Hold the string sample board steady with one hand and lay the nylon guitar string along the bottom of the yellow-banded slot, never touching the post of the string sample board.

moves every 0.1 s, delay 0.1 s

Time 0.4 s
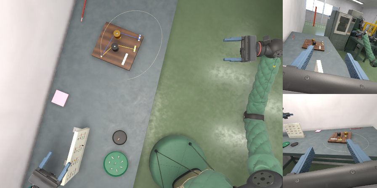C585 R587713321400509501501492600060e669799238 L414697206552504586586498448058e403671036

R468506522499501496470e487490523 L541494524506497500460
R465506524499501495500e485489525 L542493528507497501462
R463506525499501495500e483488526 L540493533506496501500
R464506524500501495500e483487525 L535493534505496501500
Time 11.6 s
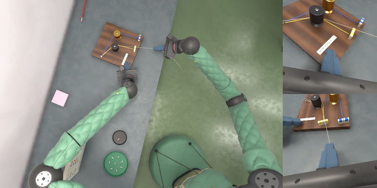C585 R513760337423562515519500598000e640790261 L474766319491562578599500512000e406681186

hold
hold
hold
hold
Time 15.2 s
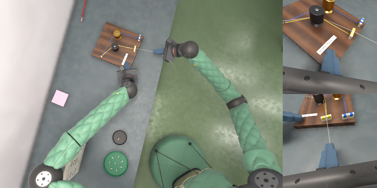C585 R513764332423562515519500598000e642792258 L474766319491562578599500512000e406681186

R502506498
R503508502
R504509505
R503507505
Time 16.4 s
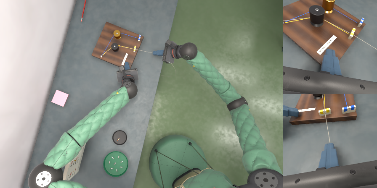C585 R513769333423562515519500598000e643794256 L474766319491562578599500512000e406681186

hold
hold
hold
hold
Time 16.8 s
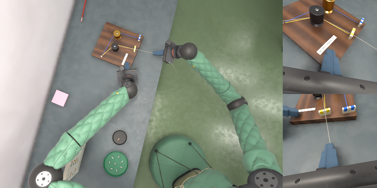C585 R513769333423562515519500598000e643794256 L474766319491562578599500512000e406681186

hold
hold
hold
hold
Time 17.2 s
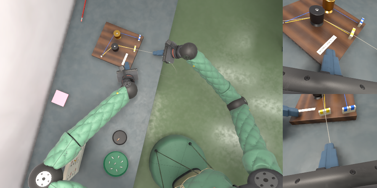C585 R513769333423562515519500598000e643794256 L474766319491562578599500512000e406681186

hold
hold
hold
hold
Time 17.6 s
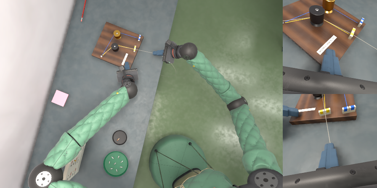C585 R513769333423562515519500598000e643794256 L474766319491562578599500512000e406681186

hold
hold
hold
hold
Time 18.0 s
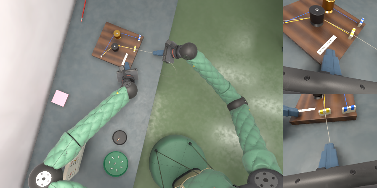C585 R513769333423562515519500598000e643794256 L474766319491562578599500512000e406681186

hold
hold
hold
hold
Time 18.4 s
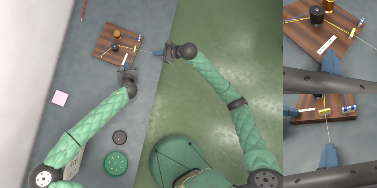C585 R513769333423562515519500598000e643794256 L474766319491562578599500512000e406681186

hold
hold
hold
hold
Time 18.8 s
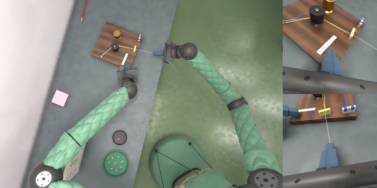C585 R513769333423562515519500598000e643794256 L474766319491562578599500512000e406681186

hold
hold
hold
hold
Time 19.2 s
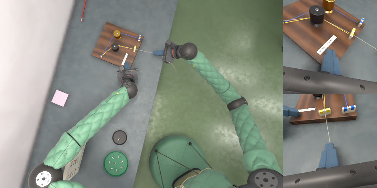C585 R513769333423562515519500598000e643794256 L474766319491562578599500512000e406681186

hold
R501499500
R500499500500501499540
R500499500500501499540
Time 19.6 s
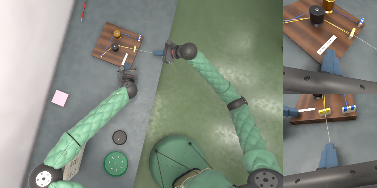C585 R513769334423562515519500598000e643794257 L474766319491562578599500512000e406681186

R501499500500500499540
R500498500500500499540
R499498499500500500540 L500503499
R499499499500500500540
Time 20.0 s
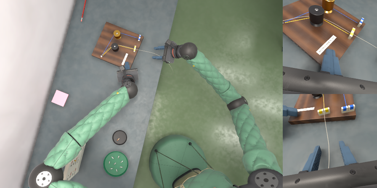C585 R513769334424563516520500598062e643793257 L474766319491562578599500512000e406681186

R500499499500500500528e494502499
hold
R500497498
R500491499 L500497498
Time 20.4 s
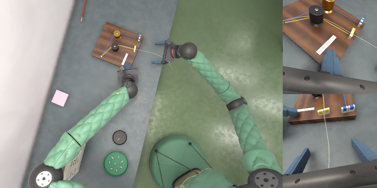C585 R513770334424563516520500598100e642794256 L474766319491562578599500512000e406681186

R501483499 L500490498499500500536
R503473498 L500478497
R507466496 L501470494
R512464495e499490511 L501465490
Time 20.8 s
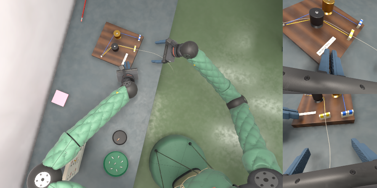C585 R514760334424563516520500598100e643790260 L474759318491563577599500512036e406675184

R516467495e501491509 L501467487
R515473495e503492507 L501472486
R513480497e504493506 L501481488
R508489498e501497504 L501490493
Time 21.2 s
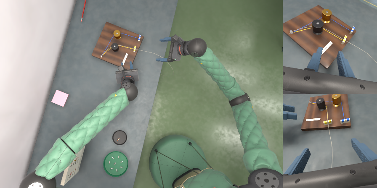C585 R520750332424563516520500598100e645787263 L475749314491563577599500512036e404668180

hold
L499498499
hold
hold
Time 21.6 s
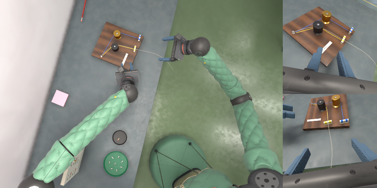C585 R521748332424563516520500598100e646787263 L475748313491563577599500512036e404667179

hold
R500498497 L500499498
R500497497 L500499497
hold
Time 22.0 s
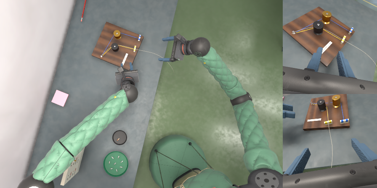C585 R522748332424563516520500598100e646787263 L475748312491563577599500512036e404667179

hold
hold
R490500500500500500460 L499506504500500500464
R480502502500500500460 L499513508
R471504504500500501460 L498521510
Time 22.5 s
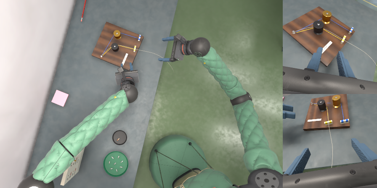C585 R519748332424563515520500598091e643787264 L475749314491563577599500512022e405669181

R468506505501500501460 L498524509e506520515
R465508505501500501460 L498525507e505520513
R464510505501500501460 L500522504e505520512
R466513504501500501460 L500519502e503519508
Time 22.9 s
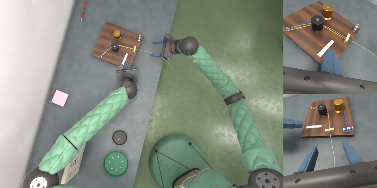C585 R505752335423562516520500598040e632787265 L474760318491563577599500512000e406676185

R470515504500500501471 L500515501e503516507
R478517503500500501500 L500512500e502513505
R483517502 L501508499e503509506
R491515500501501501500
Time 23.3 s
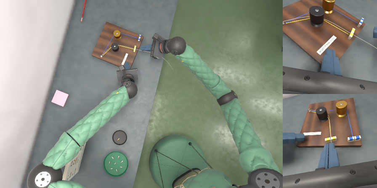C585 R494759337422561515519500598000e625789264 L474766319491563577599500512000e406680186

R496512500
R499510499 L500502499
R499506500
R500504499
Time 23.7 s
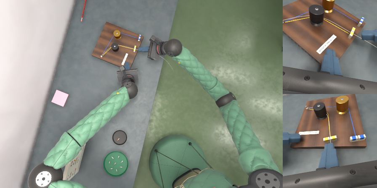C585 R492764337422560516520499598000e625791263 L474766319491563577599500512000e406680186

R500502499
hold
hold
hold
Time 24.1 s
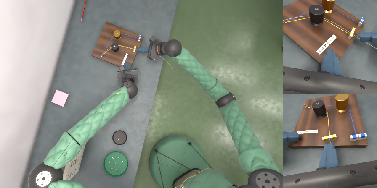C585 R492766338422560516520500598000e625791262 L474766319491563577599500512000e406680186

hold
hold
hold
hold
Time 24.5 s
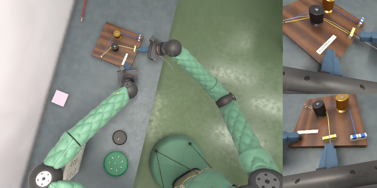C585 R492766338422560516520500598000e625791262 L474766319491563577599500512000e406680186

hold
hold
hold
hold
